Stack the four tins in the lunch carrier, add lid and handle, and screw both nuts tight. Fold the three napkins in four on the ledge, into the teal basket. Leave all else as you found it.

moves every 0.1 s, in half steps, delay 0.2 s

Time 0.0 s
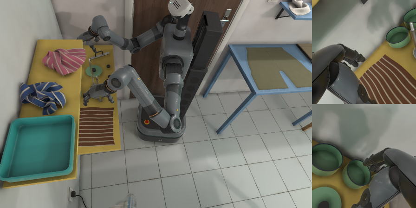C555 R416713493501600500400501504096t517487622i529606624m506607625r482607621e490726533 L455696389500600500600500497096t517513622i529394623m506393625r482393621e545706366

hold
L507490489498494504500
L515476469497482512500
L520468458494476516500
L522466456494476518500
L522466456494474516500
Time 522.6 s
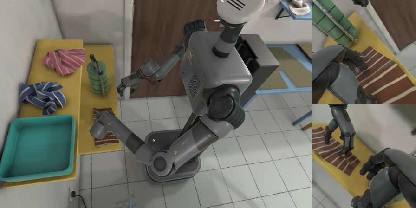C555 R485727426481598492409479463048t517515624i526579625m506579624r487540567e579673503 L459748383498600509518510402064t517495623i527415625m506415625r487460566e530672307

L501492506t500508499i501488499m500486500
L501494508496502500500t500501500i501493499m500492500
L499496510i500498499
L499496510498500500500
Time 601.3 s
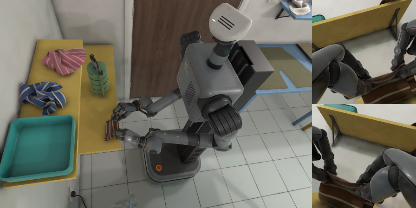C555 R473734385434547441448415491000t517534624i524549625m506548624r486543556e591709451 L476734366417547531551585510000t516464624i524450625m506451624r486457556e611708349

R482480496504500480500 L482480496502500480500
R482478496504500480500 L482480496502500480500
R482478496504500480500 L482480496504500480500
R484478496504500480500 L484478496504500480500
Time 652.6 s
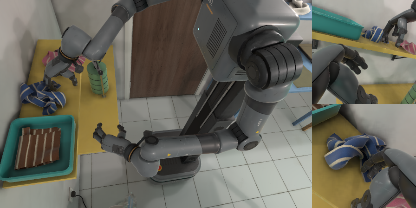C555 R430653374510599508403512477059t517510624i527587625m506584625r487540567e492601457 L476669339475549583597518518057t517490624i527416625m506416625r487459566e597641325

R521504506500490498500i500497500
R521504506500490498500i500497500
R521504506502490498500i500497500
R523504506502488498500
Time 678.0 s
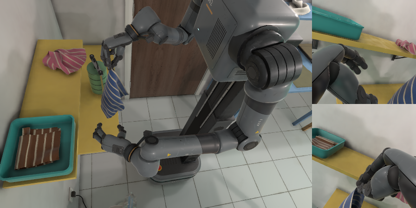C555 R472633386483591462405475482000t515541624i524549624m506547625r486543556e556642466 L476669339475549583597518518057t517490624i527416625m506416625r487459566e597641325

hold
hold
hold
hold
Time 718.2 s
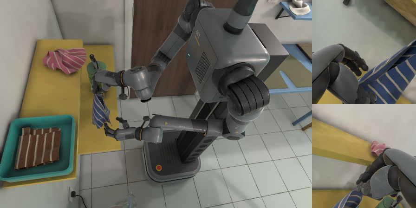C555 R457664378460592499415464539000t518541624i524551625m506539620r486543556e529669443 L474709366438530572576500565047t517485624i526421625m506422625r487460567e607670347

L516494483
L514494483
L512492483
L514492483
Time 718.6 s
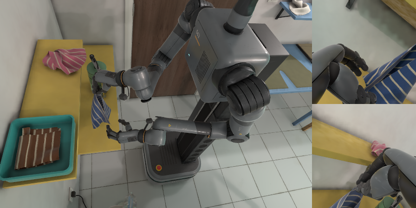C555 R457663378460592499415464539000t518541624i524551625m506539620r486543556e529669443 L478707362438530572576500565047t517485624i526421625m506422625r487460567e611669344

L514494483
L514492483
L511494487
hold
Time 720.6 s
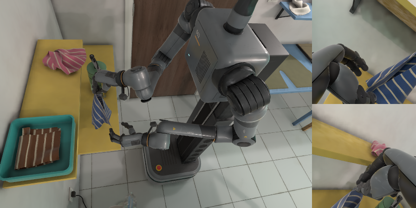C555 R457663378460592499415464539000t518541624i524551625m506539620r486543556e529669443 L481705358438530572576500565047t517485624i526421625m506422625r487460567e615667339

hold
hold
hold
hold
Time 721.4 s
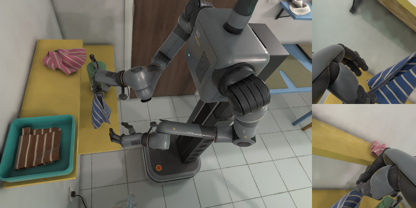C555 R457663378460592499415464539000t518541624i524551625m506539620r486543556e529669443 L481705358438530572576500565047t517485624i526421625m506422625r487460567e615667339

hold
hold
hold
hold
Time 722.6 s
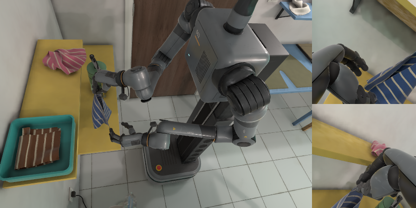C555 R457663378460592499415464539000t518541624i524551625m506539620r486543556e529669443 L481705358438530572576500565047t517485624i526421625m506422625r487460567e615667339

hold
hold
hold
hold
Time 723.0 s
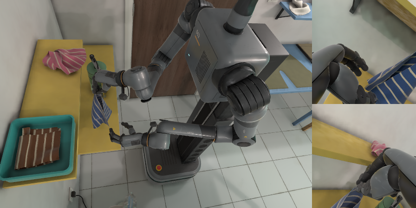C555 R457663378460592499415464539000t518541624i524551625m506539620r486543556e529669443 L481705358438530572576500565047t517485624i526421625m506422625r487460567e615667339

hold
hold
hold
hold
hold
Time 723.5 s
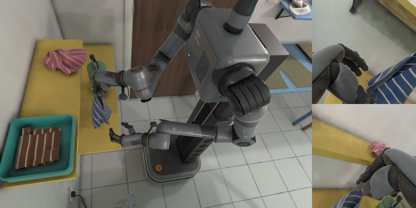C555 R457663378460592499415464539000t518541624i524551625m506539620r486543556e529669443 L481705358438530572576500565047t517485624i526421625m506422625r487460567e615667339

hold
hold
hold
hold
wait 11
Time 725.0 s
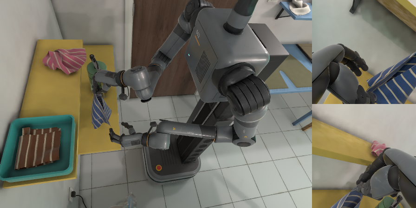C555 R457663378460592499415464539000t518541624i524551625m506539620r486543556e529669443 L481705358438530572576500565047t517485624i526421625m506422625r487460567e615667339

hold
hold
hold
hold
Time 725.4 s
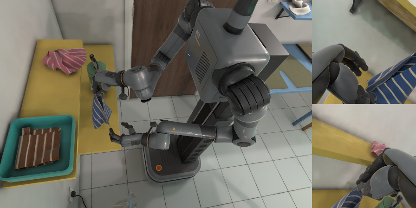C555 R457663378460592499415464539000t519541624i524551625m506539620r486543556e529669443 L481705358438530572576500565047t517485624i526421625m506422625r487460567e615667339

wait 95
L490488503502504502500t500502500i500498500m500497500
L479476508506506505500t500507500i501493500m500492500
L475470510508506505500t500507500
L475470512508506505500
L475470512506506505500
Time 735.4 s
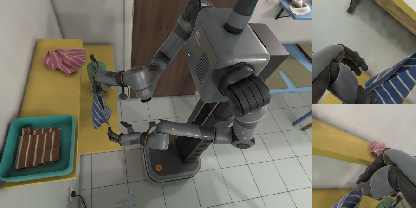C555 R458663378460592499415464539000t519541624i524551625m506539620r486543556e529669443 L478702359439527575577500563056t517489624i527417625m506417625r487460567e612668336

L477470512506506505500
L477472512504504504500
L475474512504502502500
L477474514502502502500
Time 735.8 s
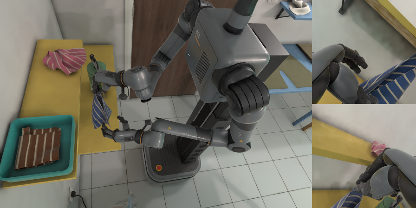C555 R457663378460592499415464539000t519541624i524551625m506539620r486543556e529669443 L474696361441522578580500560061t517492624i527414625m506414625r487460567e608670333

L477474514502502502500
L475474514502502502500
L477476512
L487486509502500500500
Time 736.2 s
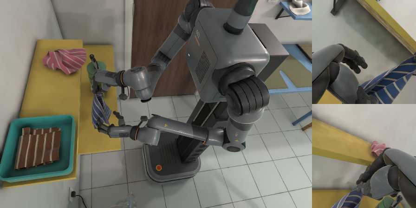C555 R457663378460592499415464539000t519541624i524551625m506539620r486543556e529669443 L468690364442519580581500559061t517492624i527414625m506414625r487460567e603672336

L496496504502500500500
L500500500
hold
hold
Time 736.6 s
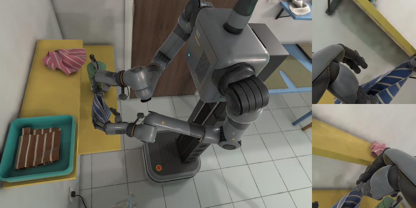C555 R457663378460592499415464539000t519541624i524551625m506539620r486543556e529669443 L465688365443518580581500558062t517492624i527414625m506414625r487460567e601672337

hold
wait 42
L494498501
L487498505
L485498505
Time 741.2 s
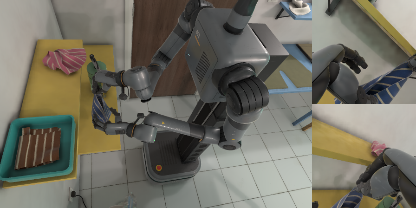C555 R457663378460592499415464539000t519541624i524551625m506539620r486543556e529669443 L465688365443518580581500558062t517492624i527414625m506414625r487460567e601672337

L485498505
L485498505
L485498505
L486498503
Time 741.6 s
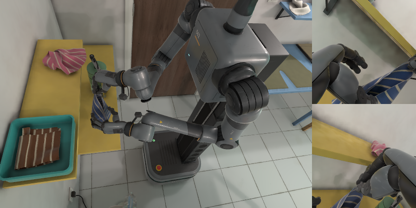C555 R457663378460592499415464539000t519541624i524551625m506539620r486543556e529669443 L462687366443518580581500558062t517492624i527414625m506414625r487460567e598673339

L486498503
L485500505
L485500505
L485500505
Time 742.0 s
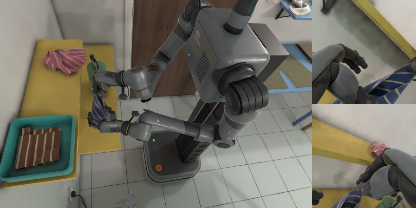C555 R457663378460592499415464539000t519541624i524551625m506539620r486543556e529669443 L459687367443518580581500558062t517492624i527414625m506414625r487460567e595674340

L487500505
L487500505
L488500503
L492506501500498500500
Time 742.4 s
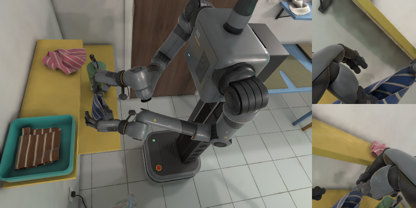C555 R457663378460592499415464539000t519541624i524551625m506539620r486543556e529669443 L456687368443518580581500558062t517492624i527414625m506414625r487460567e592674341

L498512500
L502514498500496500500
L502514498500496500500
L502516498500496500500
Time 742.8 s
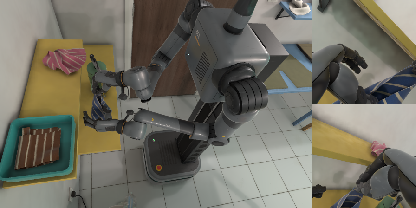C555 R457663378460592499415464539000t519541624i524551625m506539620r486543556e529669443 L454688368442518579581500559062t517492624i527414625m506414625r487460567e591674342

L502516498500496500500
L502516498500496500500
L502514498500496500500
L502516496
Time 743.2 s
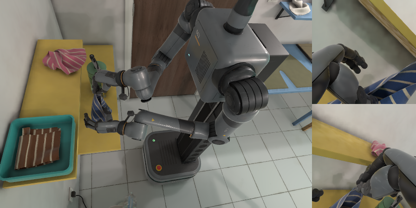C555 R457663378460592499415464539000t519541624i524551625m506539620r486543556e529669443 L455692368439518578579500562062t517492624i527414625m506414625r487460567e591674344

L502516496500496500500
L502514496
L502516496500496500500
L504516496500496500500
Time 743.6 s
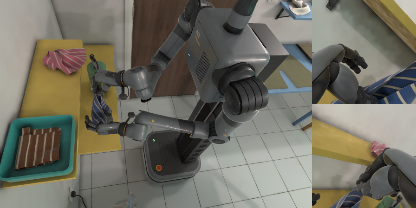C555 R457663378460592499415464539000t519541624i524551625m506539620r486543556e529669443 L455695367437517576577500564062t517492624i527414625m506414625r487460567e592674345

L504516496500496500500
L504516498
L502514498500496500500
L500508498
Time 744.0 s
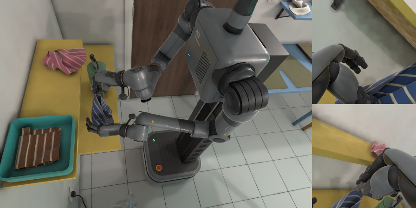C555 R457663378460592499415464539000t519541624i524551625m506539620r486543556e529669443 L456698366436518575576500565062t517492624i527414625m506414625r487460567e592674346

hold
hold
hold
hold
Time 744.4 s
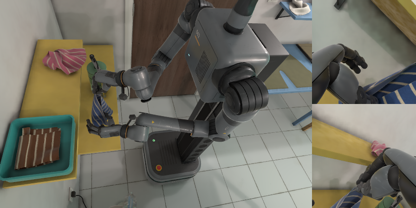C555 R457663378460592499415464539000t519541624i524551625m506539620r486543556e529669443 L456700366434518573575500567062t517492624i527414625m506414625r487460567e592674346

hold
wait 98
L502506496
L505514492
L507518491
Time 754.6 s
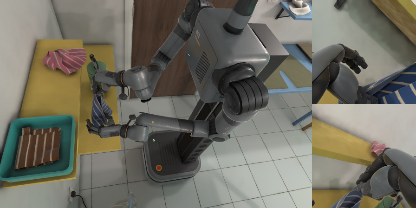C555 R457663378460592499415464539000t519541624i524551625m506539620r486543556e529669443 L456700366434518573575500567062t517492624i527414625m506414625r487460567e592674346

L507516489
L505516488
L505516490
L505518490
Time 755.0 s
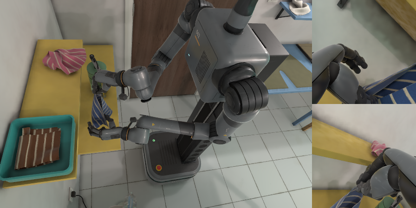C555 R457663378460592499415464539000t519541624i524551625m506539620r486543556e529669443 L457704363434518573575500567062t517492624i527414625m506414625r487460567e592674342

L505516490
L507516489
L507518489
L507518489
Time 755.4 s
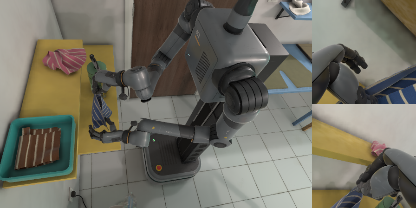C555 R457663378460592499415464539000t519541624i524551625m506539620r486543556e529669443 L458707361434518573575500567062t517492624i527414625m506414625r487460567e593674339

L507516489
hold
hold
L500500500
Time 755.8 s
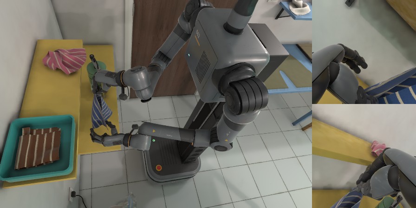C555 R457663378460592499415464539000t519541624i524551625m506539620r486543556e529669443 L460711359434518573575500567062t517492624i527414625m506414625r487460567e593674335

hold
hold
hold
hold
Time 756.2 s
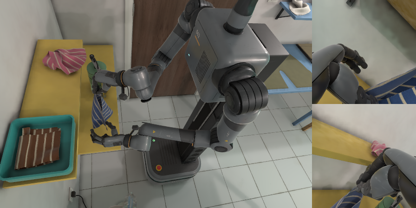C555 R457663378460592499415464539000t519541624i524551625m506539620r486543556e529669443 L460711359434518573575500567062t517492624i527414625m506414625r487460567e593674335

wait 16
L502504500t500496500i500503500m500505500
L502506498t500495500
Li500504500m500505500
Lt500496500i500504500m500505500
L500500500t500496500i500504500m500506500
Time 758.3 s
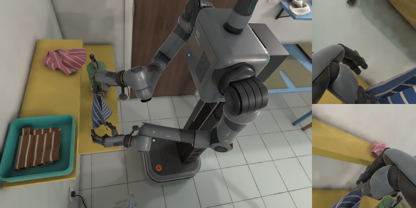C555 R457663378460592499415464539000t519541624i524551625m506539620r486543556e529669443 L460712359434518573575500567055t517489624i527417625m506418625r487460567e592674335

Li500505500m500506500
Lt500496500i500505500m500506500
Lt500496500i499506500m500506500
Lt500496500i499506500m500506500
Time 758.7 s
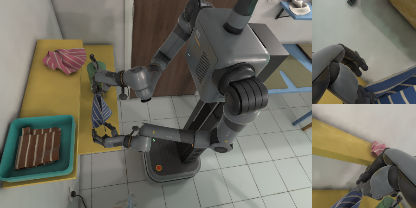C555 R457663378460592499415464539000t519541624i524551625m506539620r486543556e529669443 L460712359434518573575500567045t517485624i526422625m506425625r487460567e592674335

Lt500496500i499506500m500506500
Lt500495500i499506500m500506500
Lt500495500i499507500m500506500
Lt500495500i499507500m500506500
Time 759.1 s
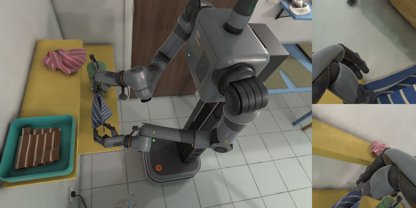C555 R457663378460592499415464539000t519541624i524551625m506539620r486543556e529669443 L460712359434518573575500567033t517480624i526429625m506432625r487460567e592674335

Lt500495500i499507500m500506500
Lt500495500i499507500m500506500
Lt500495500i499507500m500506500
Lt500494499i499507499m500506499
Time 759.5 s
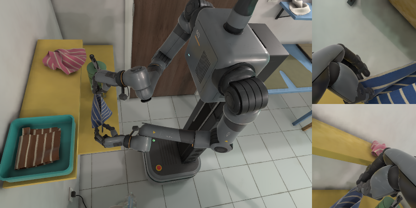C555 R457663378460592499415464539000t519541624i524551625m506539620r486543556e529669443 L460712359434518573575500567019t517474624i525438625m506440625r487460567e592674335

Lt500494499i499507499m500506499
Lt500495500i499507500m500506500
Lt500496500m500505500
Lt500496500i500505499m500505500
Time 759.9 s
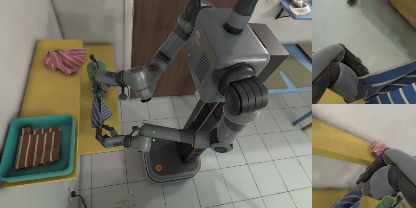C555 R457663378460592499415464539000t519541624i524551625m506539620r486543556e529669443 L460712359434518573575500567004t517467623i524447625m506447624r487460567e592674335

Lt500495500
Lt500495500
Lt500494500
Lt500493499
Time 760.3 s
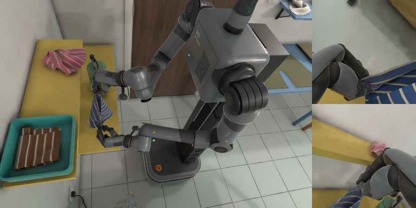C555 R457663378460592499415464539000t519541624i524551625m506539620r486543556e529669443 L460712359434518573575500567000t517464624i524450625m506452625r487460567e592674335

Lt501491498i500504499m500504498
Lt502480492i499510496m500510494r500500497
Lt504470486i499516493m500515491
Lt504468484i499517492m500515490r500500497
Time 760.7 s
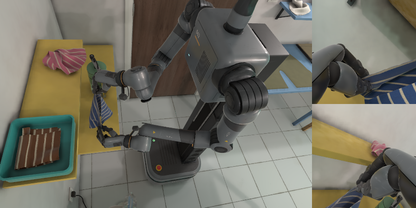C555 R457663378460592499415464539000t519541624i524551625m506539620r486543556e529669443 L460712359434518573575500567000t517463625i524450625m506451626r487460567e592674335

Lt504469486r500500497
Lr500500497
Lr500500497
Lr500500497
